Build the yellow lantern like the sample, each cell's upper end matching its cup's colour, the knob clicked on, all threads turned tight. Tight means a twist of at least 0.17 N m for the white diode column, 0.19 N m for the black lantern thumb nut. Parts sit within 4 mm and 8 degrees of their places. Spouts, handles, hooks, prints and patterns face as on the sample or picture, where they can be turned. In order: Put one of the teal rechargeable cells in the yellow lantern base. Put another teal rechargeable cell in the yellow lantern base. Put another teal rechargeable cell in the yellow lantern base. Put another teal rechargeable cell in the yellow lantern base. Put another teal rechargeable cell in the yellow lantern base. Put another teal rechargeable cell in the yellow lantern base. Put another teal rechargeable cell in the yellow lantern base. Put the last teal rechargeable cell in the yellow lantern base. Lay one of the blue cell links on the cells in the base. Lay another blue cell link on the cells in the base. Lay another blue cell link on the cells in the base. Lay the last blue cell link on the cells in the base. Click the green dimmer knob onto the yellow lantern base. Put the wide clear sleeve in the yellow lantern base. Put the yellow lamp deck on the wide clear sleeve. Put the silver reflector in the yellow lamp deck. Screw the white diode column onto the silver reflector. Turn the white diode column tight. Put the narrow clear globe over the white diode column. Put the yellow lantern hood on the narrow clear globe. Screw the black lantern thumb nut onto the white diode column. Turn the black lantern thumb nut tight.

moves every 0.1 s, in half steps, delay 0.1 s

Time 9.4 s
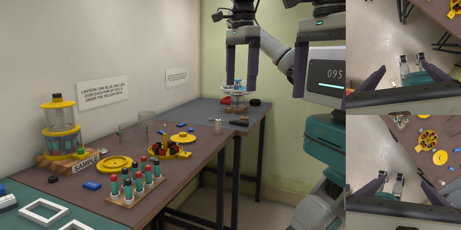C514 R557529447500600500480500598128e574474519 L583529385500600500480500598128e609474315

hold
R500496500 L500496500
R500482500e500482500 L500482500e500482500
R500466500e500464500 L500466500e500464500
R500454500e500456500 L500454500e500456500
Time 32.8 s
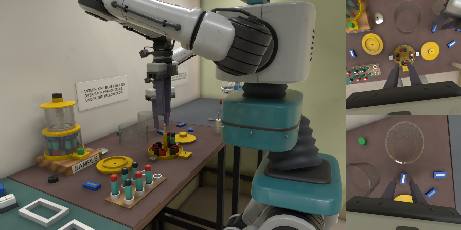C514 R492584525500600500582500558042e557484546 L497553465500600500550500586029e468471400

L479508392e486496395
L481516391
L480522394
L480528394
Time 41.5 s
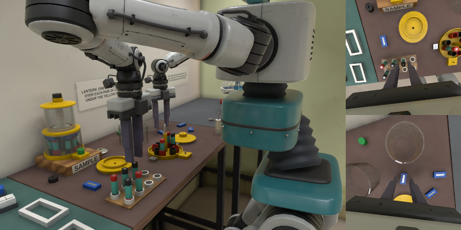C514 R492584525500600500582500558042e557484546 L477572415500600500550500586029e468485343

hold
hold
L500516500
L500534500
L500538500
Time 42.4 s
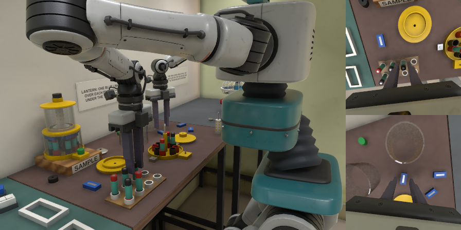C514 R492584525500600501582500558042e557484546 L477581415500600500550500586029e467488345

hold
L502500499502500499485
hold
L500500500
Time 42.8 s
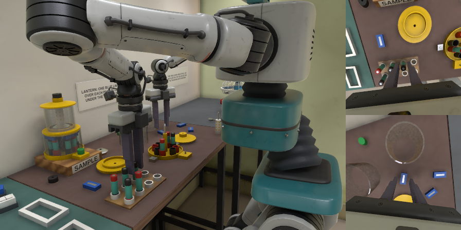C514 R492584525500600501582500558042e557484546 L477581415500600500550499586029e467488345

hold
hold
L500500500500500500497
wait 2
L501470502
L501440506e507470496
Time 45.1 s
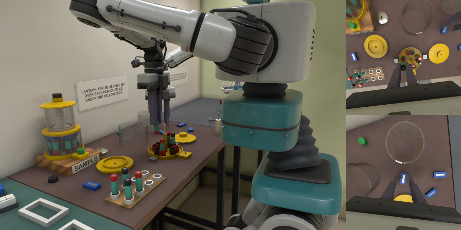C514 R492584525500600501582500558042e557484546 L490561463500600500550500586016e465475395

L500522500
L500544500
L499554498
L500554500
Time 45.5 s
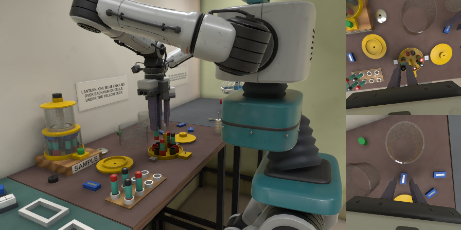C514 R492584525500600501582500558042e557484546 L490568463500600500550500586016e464477395

L500546500
L501534502
L500530500
L500528500
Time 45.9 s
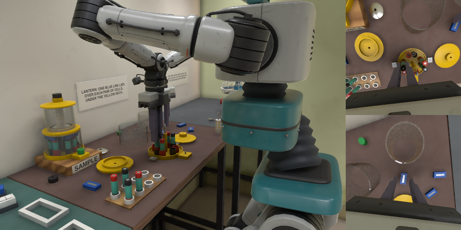C514 R492584525500600501582500558042e557484546 L490577463500600500550500586016e464483398

L500516500e501504506
L500504500e501496502
Le500498500
hold
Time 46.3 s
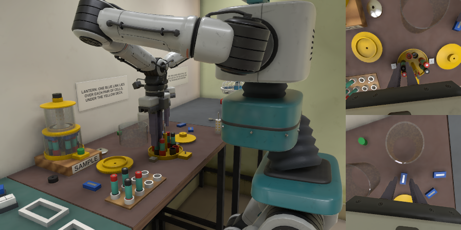C514 R492584525500600501582500558042e557484546 L490580463500600500550500586016e464484399

L500500500500500500513
hold
hold
hold
hold
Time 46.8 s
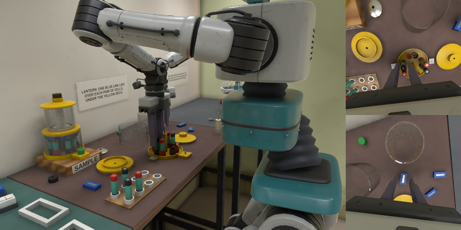C514 R492584525500600501582500558042e557484546 L490580463500600500550500586029e464484398

hold
L500496500
L500474500
L499448498
L497440490500494500500
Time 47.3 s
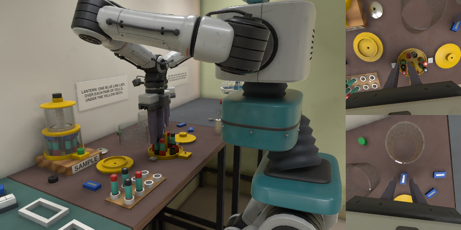C514 R492584525500600500582500558042e557484546 L490576463500600500550500586029e464483398

L492444479500488500500
L484456452500478500500
L476468426499470498500e496474417
L471482410499468498500e498482404
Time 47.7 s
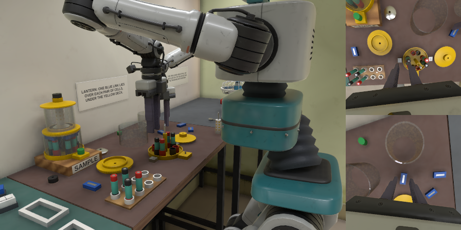C514 R492584525500600500582500558042e557484546 L487565455500600501539500592029e463477389

L470490409500466500500e502492400
L471498406500466500500
L471502406497468499500
L470506409497466499500
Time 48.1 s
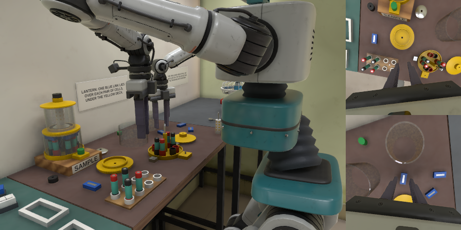C514 R492584525500600500582500558042e557484546 L481563434500600501514499599029e464475366

L469512410498466501500
L470518409498468501500e532524403
L473524414497468499500
L480532433497472499500
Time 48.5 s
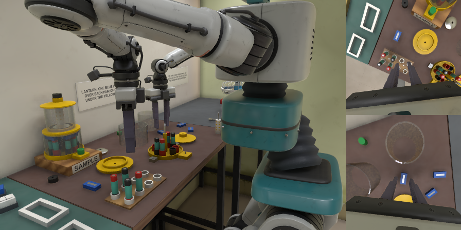C514 R492583525500600500582500558042e557484546 L474566414500600501488499599029e469480343

L485538453498478501500
L491524477498488501500
hold
L500500500500500500500
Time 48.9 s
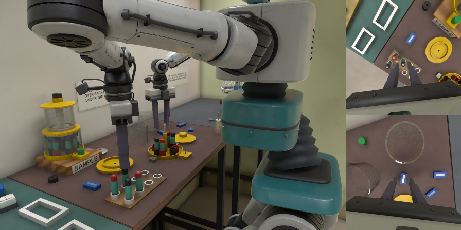C514 R492584525500600500582500558042e557484546 L471572406500600500475500597029e474486333

hold
hold
hold
hold
L500516500
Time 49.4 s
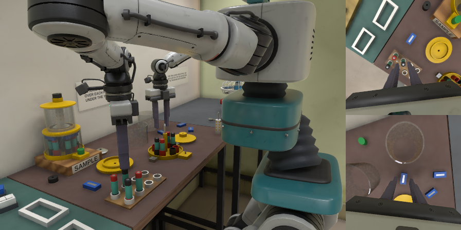C514 R492584525500600501582500558042e557484546 L471572406500600500475500597029e474486333

L500532500
L500538500
L500534500e494520506
L500522500e497520499
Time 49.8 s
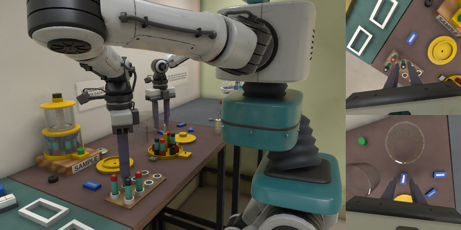C514 R492584525500600501582500558042e557484546 L471579406500600500475500597029e473488334

Le501516497
L500502500
hold
hold
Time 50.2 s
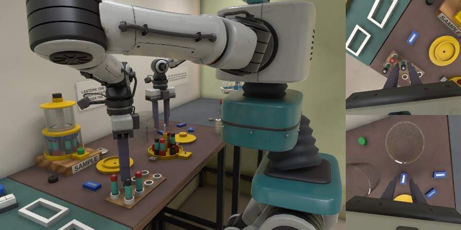C514 R492584525500600501582500558042e557484546 L472581406500600500475500597029e473491334

L500500500500500500485
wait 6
L500500500500500500497
hold
hold
L500470500500498500500
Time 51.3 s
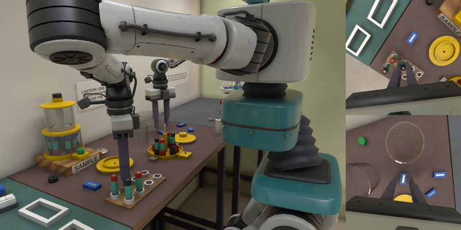C514 R492584525500600501582500558042e557484546 L471581406500600500475500597016e473491334

L501438506500494500500
L507426528500484500500
L513428555500476500500
L520440579498472501500e464450581
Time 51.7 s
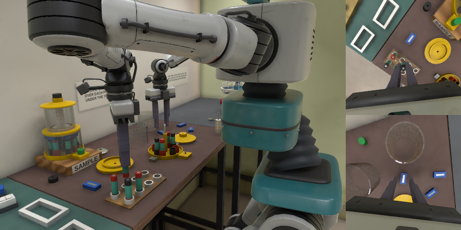C514 R492583525500600501582500558042e557484546 L472570408500600501469499595016e473488334

L525456592499470498500e464448602
L527470600500470500500
L527478602500470500500
L528484604502470499500
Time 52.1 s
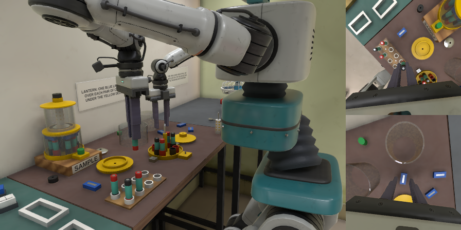C514 R492584525500600501582500558042e557484546 L477560428500600499449500586016e465477355

L528490604502470499500
L527496602502470499500e502484607
L527498602503470501500
L527504602503470501500
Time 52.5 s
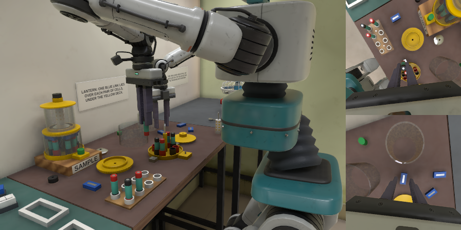C514 R492584525500600501582500558042e557484546 L483557451500600499430501572016e463473381

L527512600503472501500
L522520586503476501500
L515524565503480501500
L507516535501488502500
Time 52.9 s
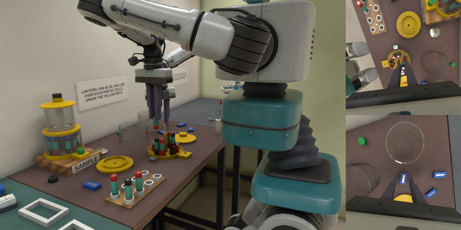C514 R492584525500600501582500558042e557484546 L489559472500600500417500555016e468474403

hold
L499500498502500499500
L499500498
hold
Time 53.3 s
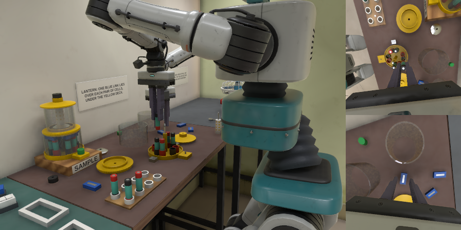C514 R492584525500600501582500558042e557484546 L490561477500600500414500550016e469476407

hold
hold
hold
L498522501
L498544501
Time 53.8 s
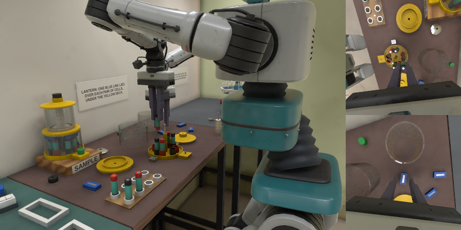C514 R492584525500600501582500558042e557484546 L490562477500600500414500551016e469476407

L500554500e500520512
L500554500
L500546500
L500536500
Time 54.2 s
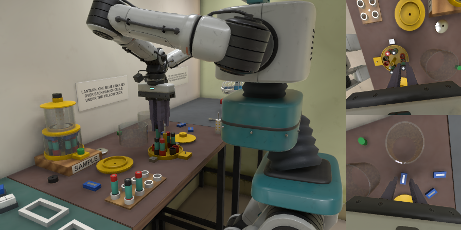C514 R492584525500600501582500558042e557484546 L490574477500600500414500551016e468481409

L500530500
L500528500
L500516500
L500504500
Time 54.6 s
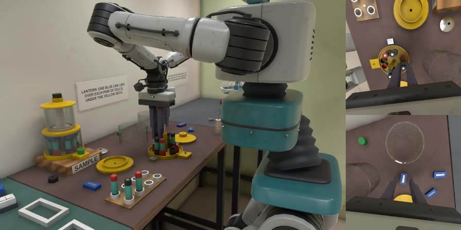C514 R492584525500600501582500558042e557484546 L490580477500600500414500551016e468485410

hold
hold
L500500500500500500513
hold
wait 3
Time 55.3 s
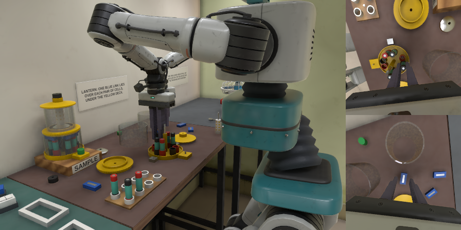C514 R492584525500600501582500558042e557484546 L490580477500600500414500551027e468485410

hold
L500484500
L500458500
L499432498
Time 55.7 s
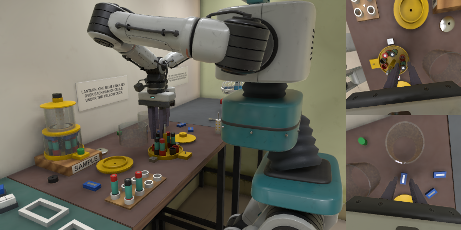C514 R492584525500600501582500558042e557484546 L490579477500600500414500551029e468484410

L498412497
L498410480
L497420455
L492440431e491458429
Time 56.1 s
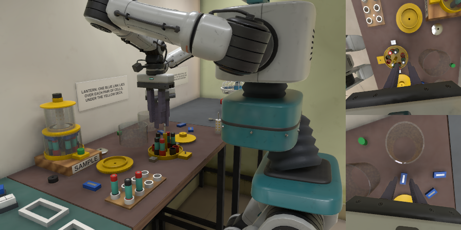C514 R492584525500600500582500558042e557484546 L490562475500600500414500551029e468475405

L489464414
L486484404
L487498401
L489508400
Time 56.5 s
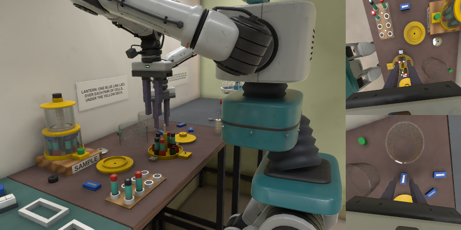C514 R492584525500600500582500558042e557484546 L488552457500600501414500551029e466469386

L489516400
L487520401e506514402
L488524403
L489528405
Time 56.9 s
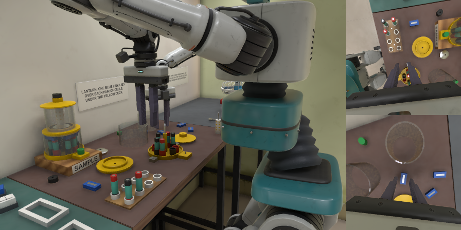C514 R492584525500600500582500558042e557484546 L485555435500600501414500551029e465472364

L489532405
L490538407
L490542411
L490546423
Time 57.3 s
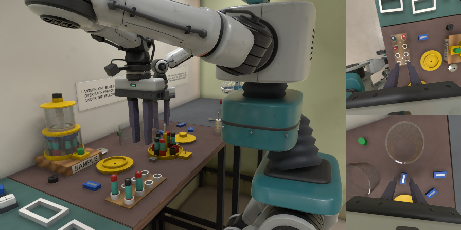C514 R492584525500600500582500558042e557484546 L483562414500600501414500551029e471481340

L493548440
L497538463
L498516485
hold
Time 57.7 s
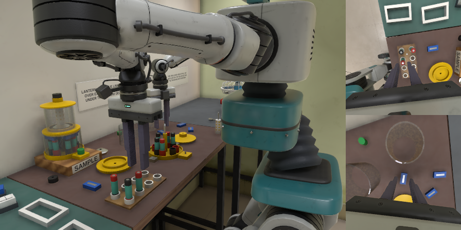C514 R492584525500600500582500558042e557484546 L481572400500600501414500551029e479490326

hold
hold
hold
hold
